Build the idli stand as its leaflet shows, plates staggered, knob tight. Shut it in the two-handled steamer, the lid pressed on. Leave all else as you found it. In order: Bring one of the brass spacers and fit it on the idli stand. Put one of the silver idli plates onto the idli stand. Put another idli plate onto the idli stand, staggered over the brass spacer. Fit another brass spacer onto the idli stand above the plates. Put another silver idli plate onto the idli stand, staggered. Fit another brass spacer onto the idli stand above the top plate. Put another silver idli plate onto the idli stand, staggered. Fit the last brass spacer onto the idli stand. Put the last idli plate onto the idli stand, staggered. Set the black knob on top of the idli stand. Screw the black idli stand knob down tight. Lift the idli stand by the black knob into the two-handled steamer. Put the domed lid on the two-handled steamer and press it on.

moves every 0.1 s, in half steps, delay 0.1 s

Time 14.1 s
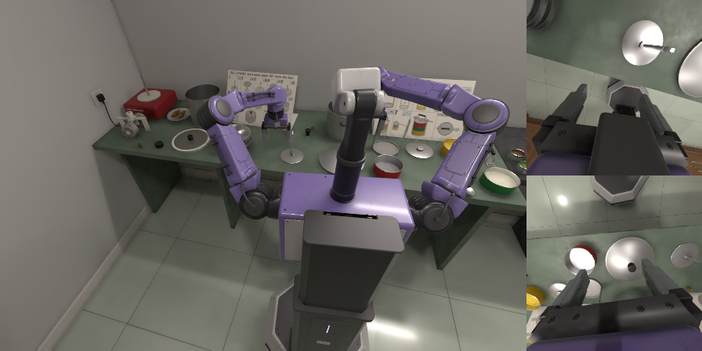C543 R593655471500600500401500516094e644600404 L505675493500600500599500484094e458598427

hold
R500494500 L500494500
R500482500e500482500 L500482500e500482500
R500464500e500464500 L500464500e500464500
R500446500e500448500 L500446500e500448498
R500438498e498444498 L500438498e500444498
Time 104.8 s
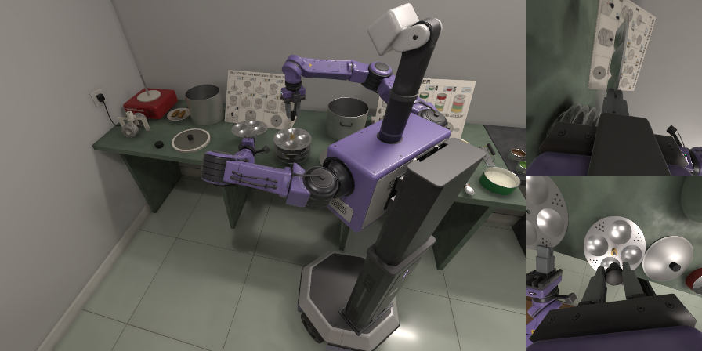C543 R525655513500600500597500526030e608613509 L480678513519509598500400509003e460623394

L599438443508542499500
L603444448508544499500
L607456450508544499500
L611476451508544497500e504480502
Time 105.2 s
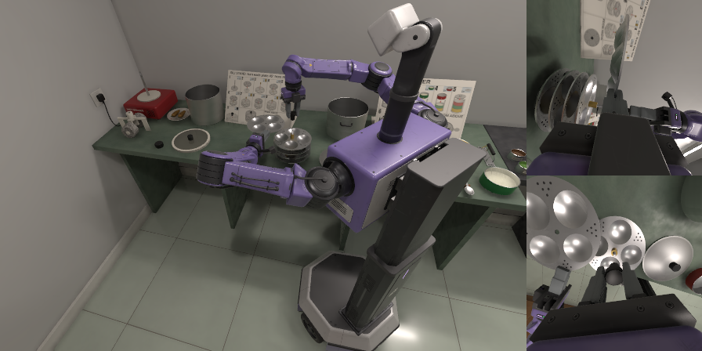C543 R525655512500600500597500526030e608613509 L497668503543505590501400505003e460617387

L613494451508542497500e502498514
L604510456506536497500
L587518464504528498500
L555516476502518498500
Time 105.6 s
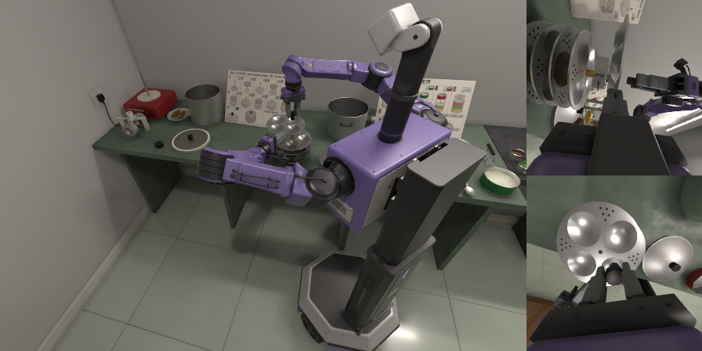C543 R525655512500600500597500526030e608613509 L515668496562501578500400501003e460615389

hold
hold
L500500498
hold
L500500498
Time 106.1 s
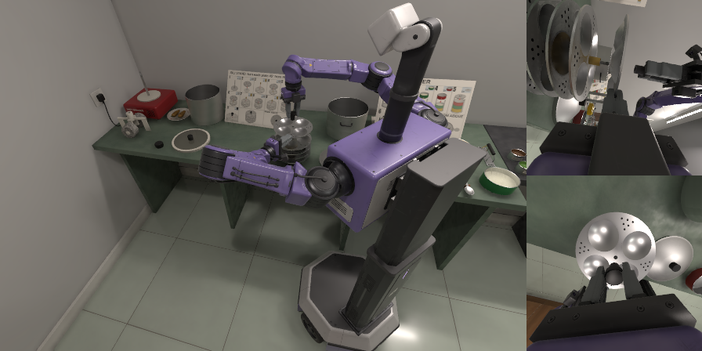C543 R525655512500600500597500526030e608613509 L520669493567500574500400500003e461616392

L498508498
L497516494
L496518496
L498518496
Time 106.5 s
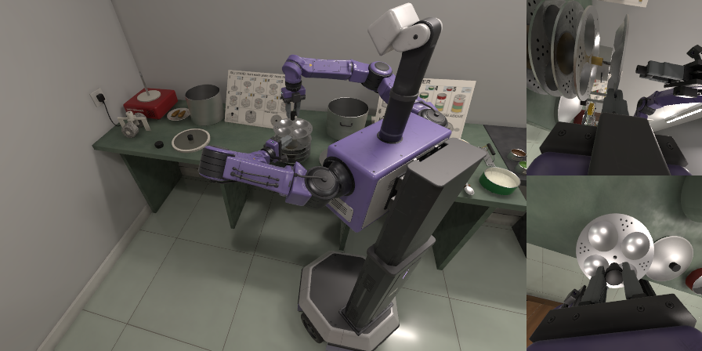C543 R525655513500600500597500526030e608613509 L520671493567500574500400500003e460617392

L500514500
L500514500
L500512500
L500512498
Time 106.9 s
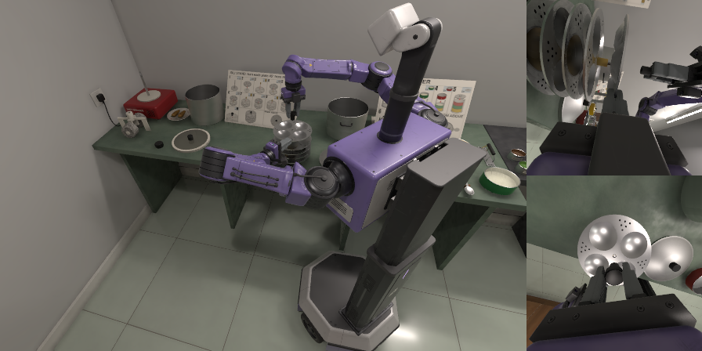C543 R525655513500600500597500526030e608613509 L519674493567500575500400500003e460618393

hold
hold
hold
hold
R500526498 L500508500
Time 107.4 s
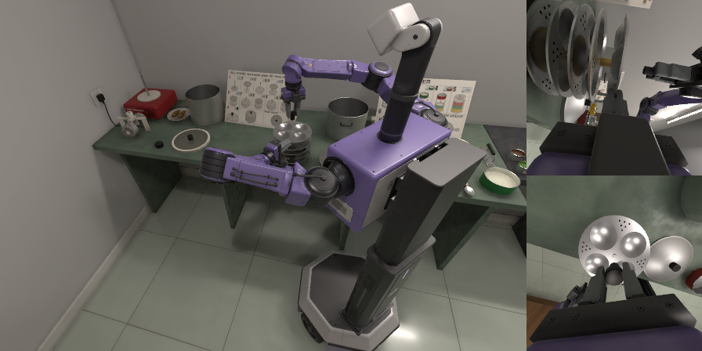C543 R525655512500600500597500526030e608613509 L519675493567500575500400500003e460619393

R500552498 L500514500
R500570500 L500520500
R500568502 L500516502
R502554500 L502512500
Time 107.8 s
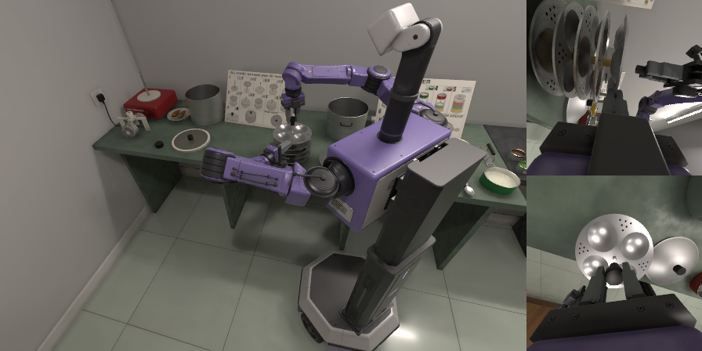C543 R525662512500600500597500526030e608616510 L519677493567500575500400500003e460620394

R502540498
R500526498e498524504
R500520500e500518502 Le497506494
hold
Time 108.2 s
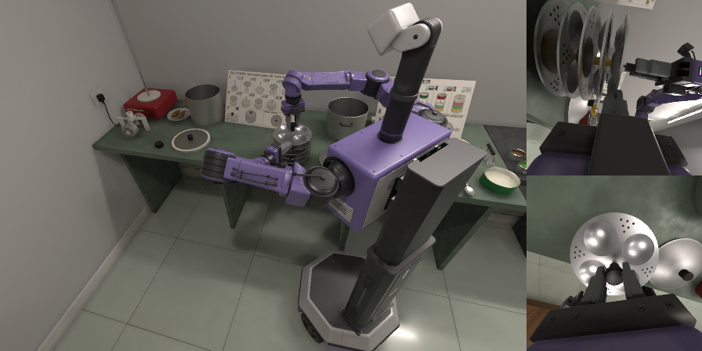C543 R525670512500600500597500526030e609621511 L520679493567500575500400500003e460621395

hold
R500500498
hold
hold
R500508500
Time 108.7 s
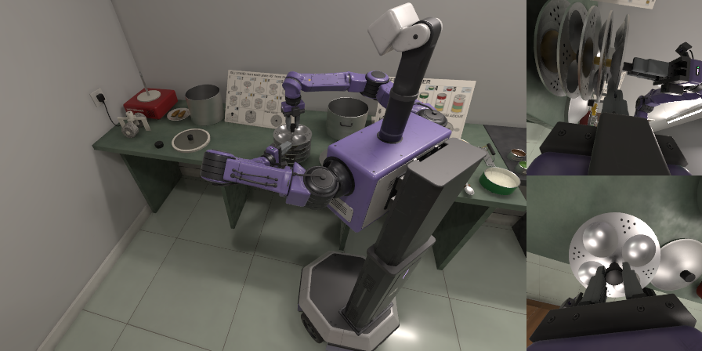C543 R525671512500600500597500526030e609622511 L520679493567500575500400500003e460622394

R500514500
R500516500
R500508500500506500500
R500502500500540500500
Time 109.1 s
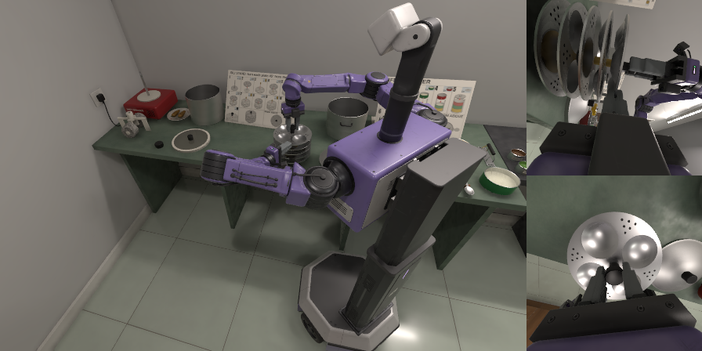C543 R525673512500600500597500526031e609623511 L520679493567500575500400500003e460622394

R500500498500580500500
R500500498500608500500
R500500498500620500500
R500500498500622500500
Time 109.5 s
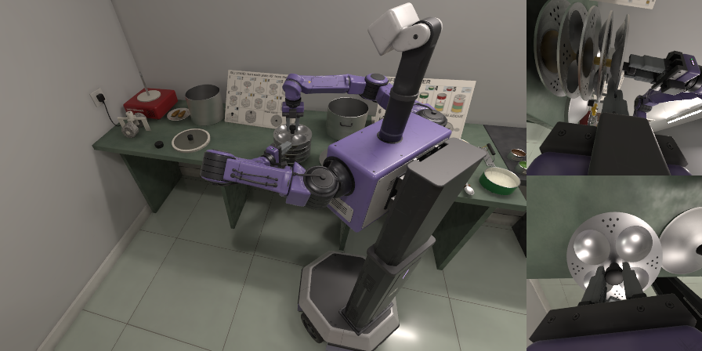C543 R525673513500600500598500481030e609625512 L520679493567500575500400500003e460622394

R498500498500624500500
R498500498500624500500
R498500500500624500500
R498500500500624502500e496532500 Le500502500
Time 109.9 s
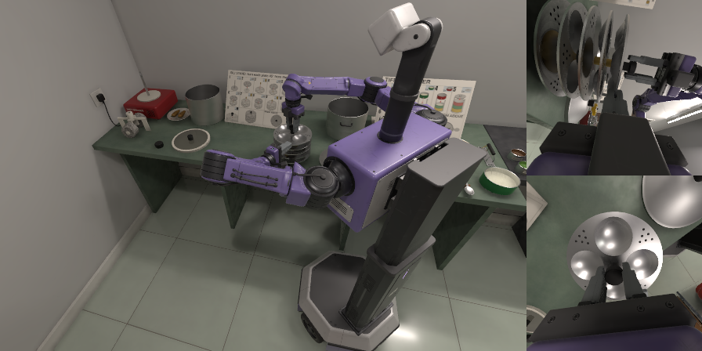C543 R525674512500600501567500426030e608628512 L520679493567500575500400500003e460622394

R498500500500624502500
R498500500500624502500
R498500500500616502500
R498500502500584502500
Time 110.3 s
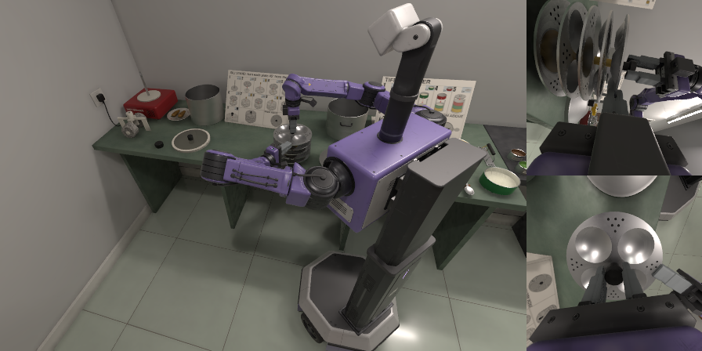C543 R525674512500600500501500400030e607633511 L520679493567500575500400500003e460622394

hold
hold
hold
hold
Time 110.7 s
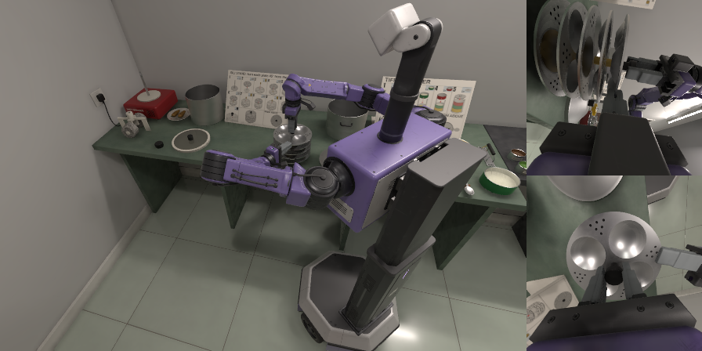C543 R525674512500600500465500406030e607635511 L520679493567500575500400500003e460622394

R498500502500500500514
hold
R500500500
hold
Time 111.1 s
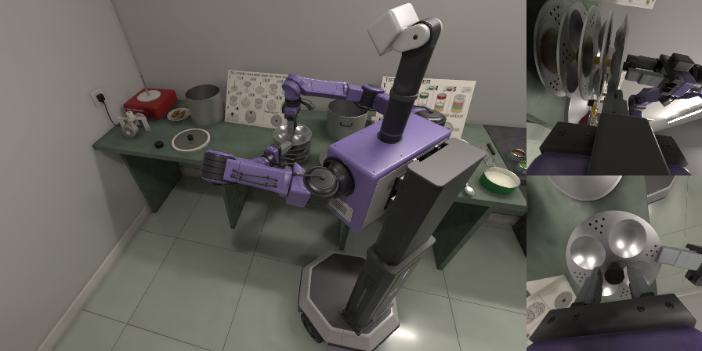C543 R525674512500600500464500407044e607635511 L519679493567500574500400500003e460622394

R502498498500492500500
R500498500500456500500
R500498500500414500500
R500500500500382500500
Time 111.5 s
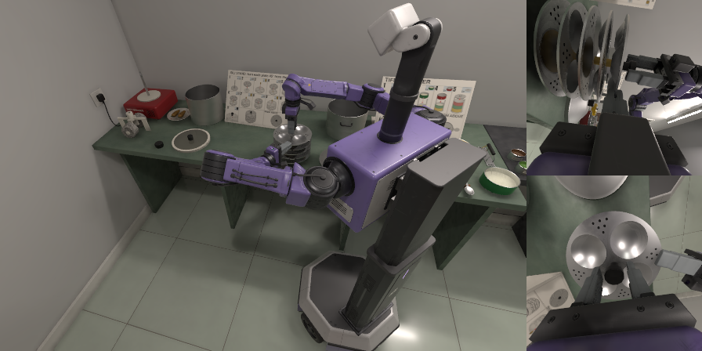C543 R525673512500600500477500403044e607635511 L520679493567500575500400500003e460622394

R502500500500370500500
R502500500500368500500
R500498500500368500500
R500498500500368500500
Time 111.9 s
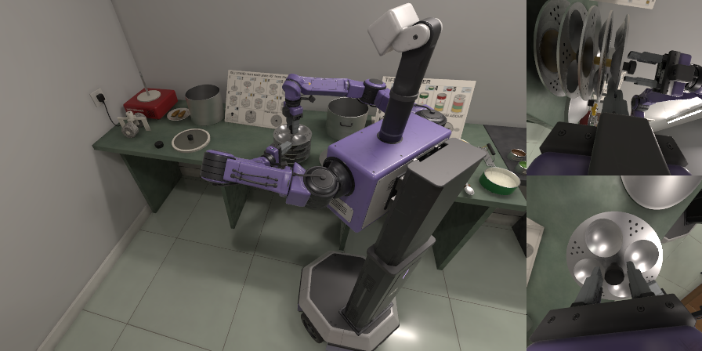C543 R525674512500600500542500409044e608630512 L520679493567500575500400500003e460622394

R500500500500368500500
R500500500500368500500
R500500500500368500500 L500498500
R500498500500368500500
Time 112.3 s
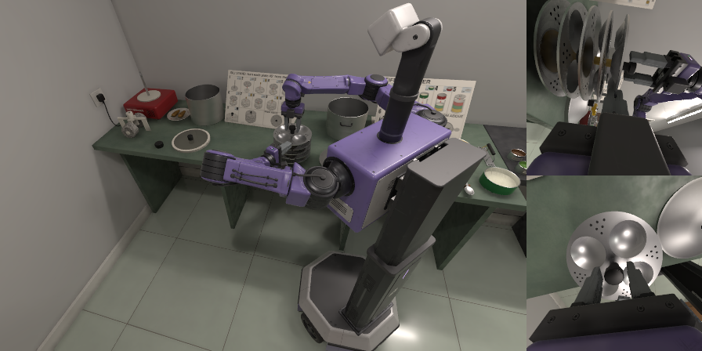C543 R525674512500600500594500465044e608626512 L520679493567500575500400500003e460622394

R500498500500368500500
R500500498500368500500
R500500498500368500500e504486498
R500500498500368500500
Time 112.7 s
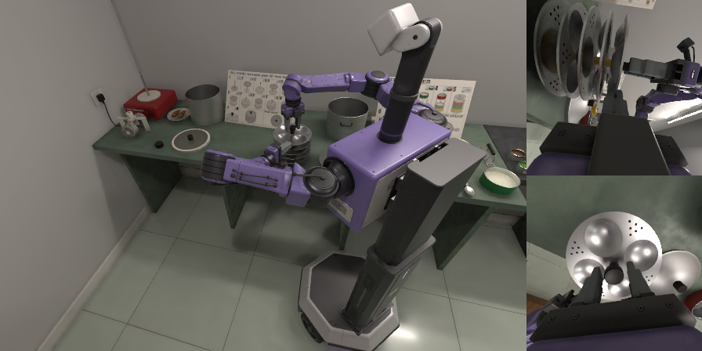C543 R525673512500600500591500541044e609622511 L519679493567500575500400500003e460622394

R500498500500368500500
R500498500500368500500
R500500500500368500500
R500500500500368500500
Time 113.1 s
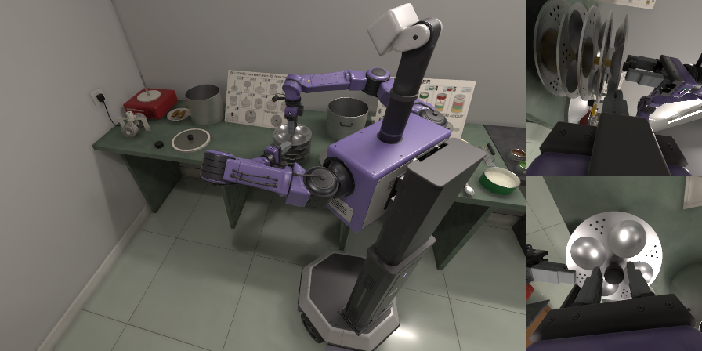C543 R525673512500600500526500597044e609619511 L519679493567500575500400500003e460622394

R500500500500368500500
R500500500500368500500
R500498500500368500500
R502500500500366500500
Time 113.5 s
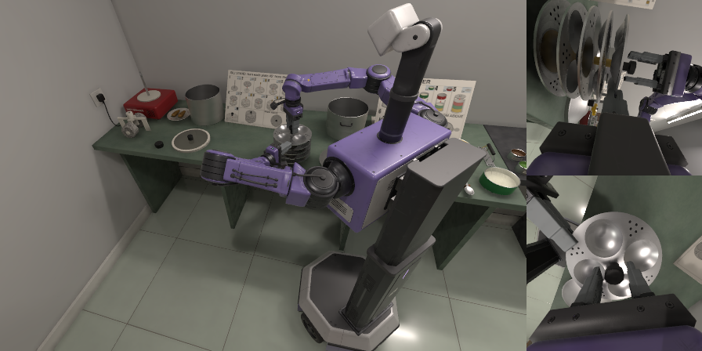C543 R525674512500600500450500587044e609616510 L519679493567500575500400500003e460622394

R502498500500366500500e500496500
R502500500500368500500
R500500500500368500500
R500500500500368500500
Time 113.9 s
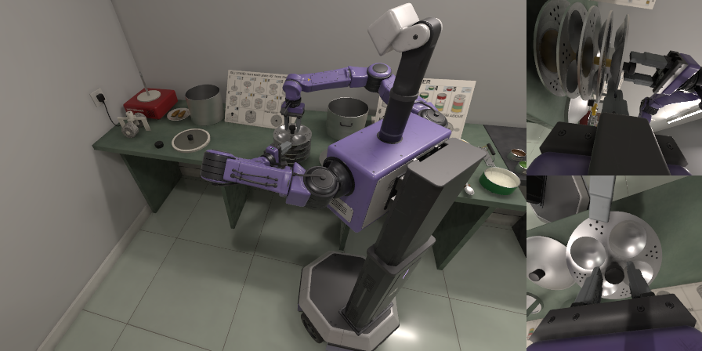C543 R525673512500600500403500526044e609615510 L519679493567500575500400500003e460622394

R500500498500370500500
R500498500500390500500
R500498500500414500500
R500500500500448500500
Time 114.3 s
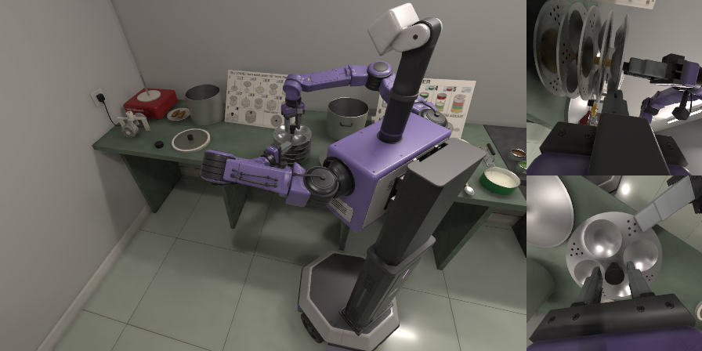C543 R525673512500600500411500455044e609613510 L519679493567500575500400500003e460622394

R500500500500476500460
R500502500500494500460
R500502500500506500460
R500502500500544500490
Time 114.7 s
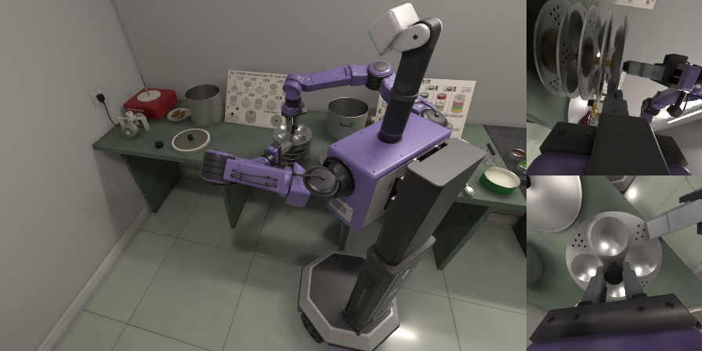C543 R525674512500600500419500441031e609612509 L519679493567500575500400500003e460622394

R500502500500584500490
R500502500500616500490
R500502500500628500500
R502502500500632500500
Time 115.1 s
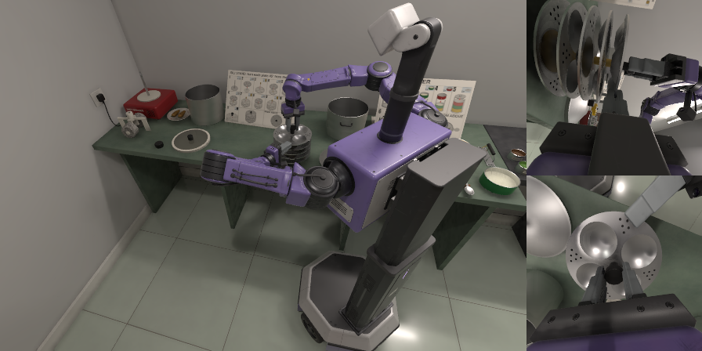C543 R525674512500600500401500485030e609613509 L519679493567500575500400500003e460622394

R502502500500634500500
R502502500500634500500
R500502500500632500500e500520504
R502502500500632500500
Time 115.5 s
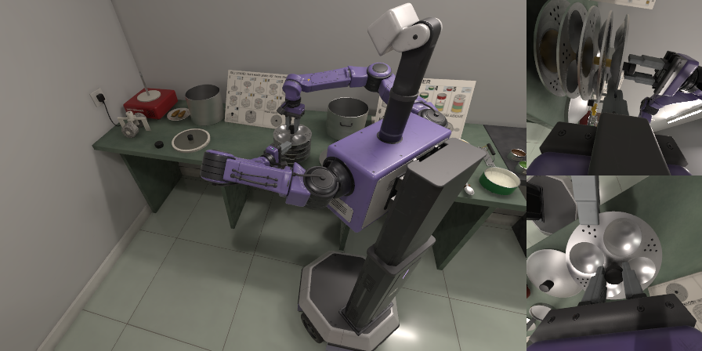C543 R525674512500600500419500559030e609614510 L519679493567500575500400500003e460622394

R500502500500632500500
R500502500500632500500
R500502500500632500500
R502502500500632502500
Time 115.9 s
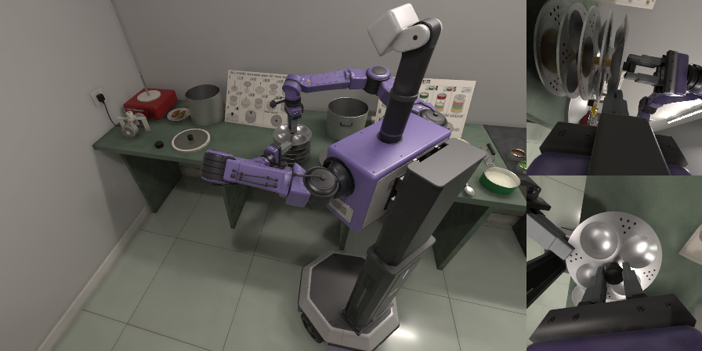C543 R525674512500600500475500597030e609617510 L519679493567500575500400500003e460622394

R502502500500632502500
R502502500500632502500
R502502500500630500500
R502502500498630500500e496526504
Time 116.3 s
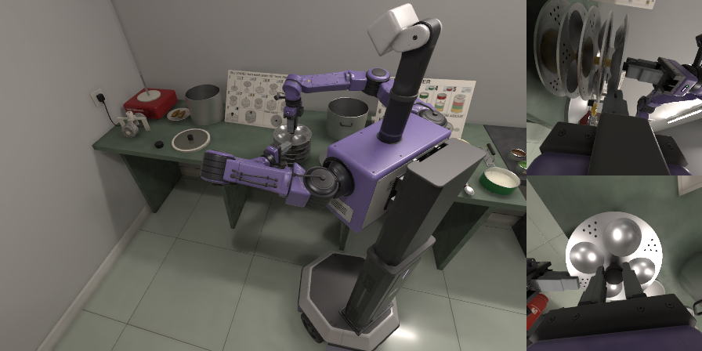C543 R525674512500600501559500581030e609620511 L519679493567500575500400500003e460622394

R500502500498632500500
R500502500498632500500
R500502500500632500500
R500502500500630502500
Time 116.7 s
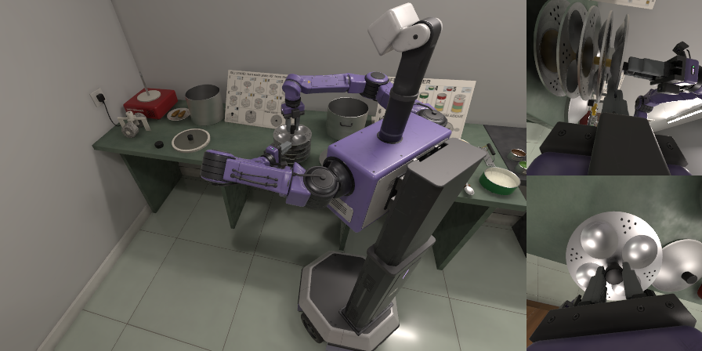C543 R525674512500600500599500517030e608624511 L519679493567500575500400500003e460622394

R500502500500632502500
R502502500500632500500
R502502500500632500500
R500502500500630500500
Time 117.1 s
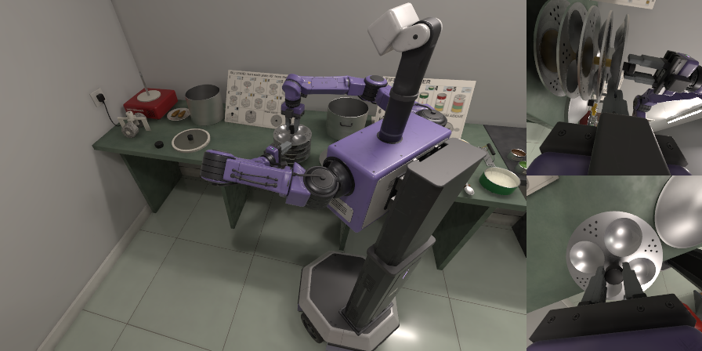C543 R525674512500600500582500442030e608627512 L519679493567500575500400500003e460622394

R500502500500630500500
R500502500500630500500
R502502500500632500500
R502502500500632500500
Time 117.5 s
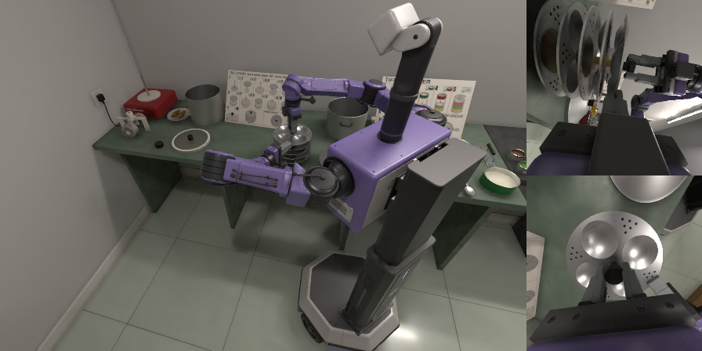C543 R525674512500600500518500402030e608631512 L519679493567500575500400500003e460622394

R502500500500624500500
R502500500500588500500
hold
R500500500502516500500
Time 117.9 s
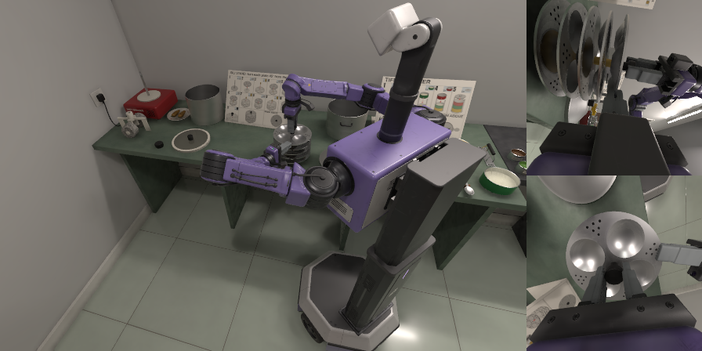C543 R525674512500600500458500409030e607635511 L519679493567500575500400500003e460622394

hold
hold
hold
R502500500500500500514
hold
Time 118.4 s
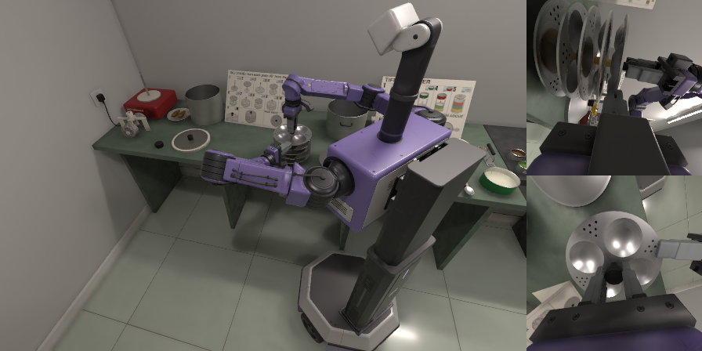C543 R525674512500600500452500413030e607635511 L519679493567500575500400500003e460622394

hold
hold
R500498500502492500500
R500498500502454500500
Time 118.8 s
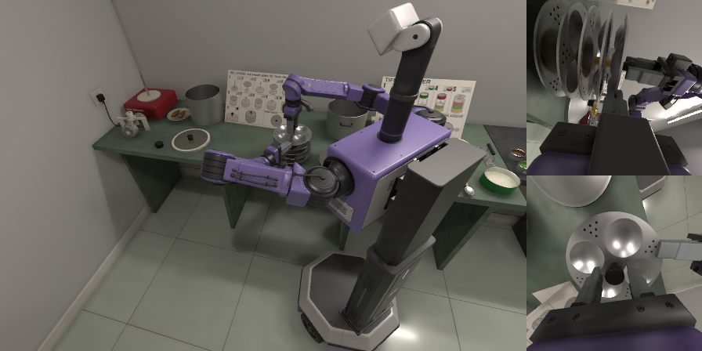C543 R525674512500600500452500413044e607635511 L519679493567500575500400500003e460622394

R500500500500412500500e500486502
R500500500500380500500 Le500500500
R500500500500368500500
R500498500500364500500
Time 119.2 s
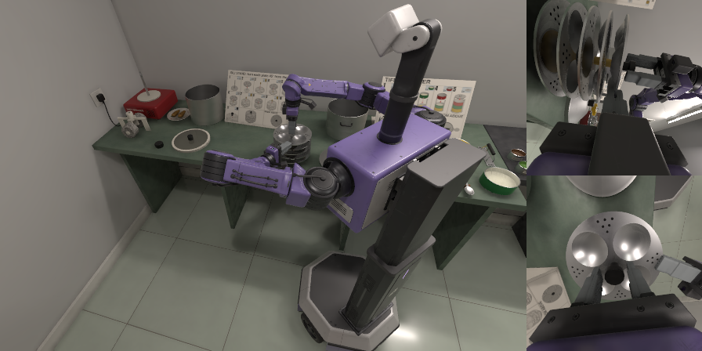C543 R525674512500600500490500400044e608633511 L519679493567500575500400500003e460622394

R500500498500364500500
R500498500500364500500e502480500
R500498500500364500500
R500500500500364500500
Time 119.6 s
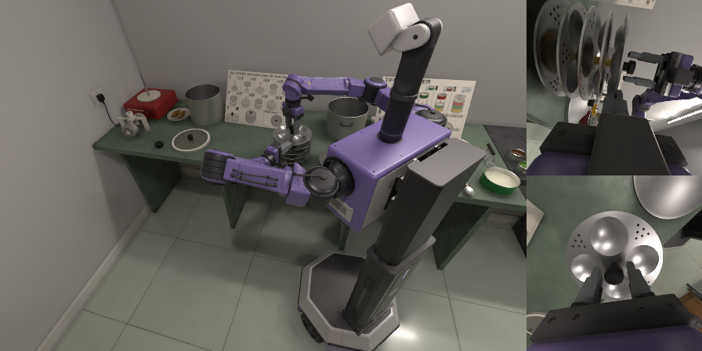C543 R525674512500600500565500424044e608628512 L519679493567500575500400500003e460622394

R500500500500364500500
R500500500500364500500
R500500500500364500500
R500498498500364500500
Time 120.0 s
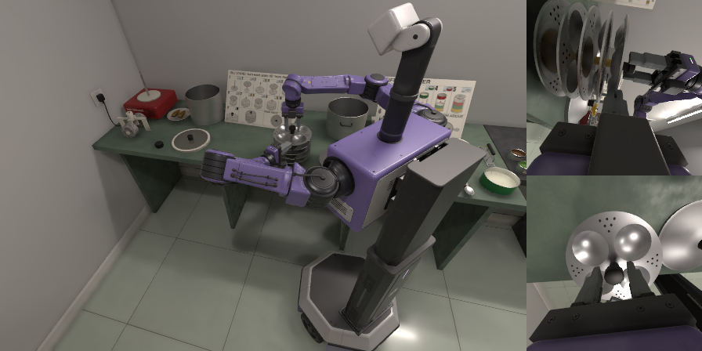C543 R525674512500600500600500494044e608625512 L519679493567500575500400500003e460622394

R500498498500364500500
R500498498500364500500
R500500500500364500500
R500500500500364502500
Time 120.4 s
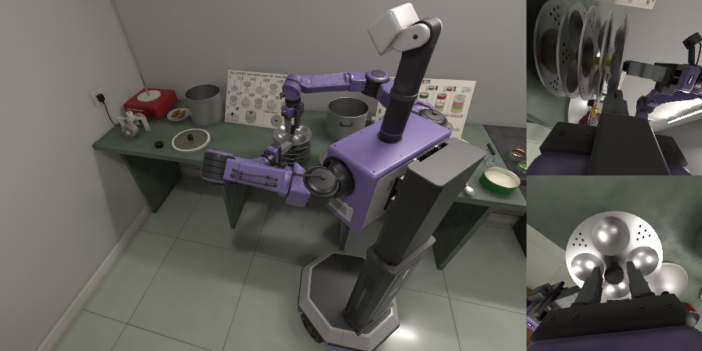C543 R525674512500600500573500568044e609621511 L519679493567500575500400500003e460622394

R500500500500364500500e502490498
R502500500500364500500
R500500500500364500500
R500500500500364500500
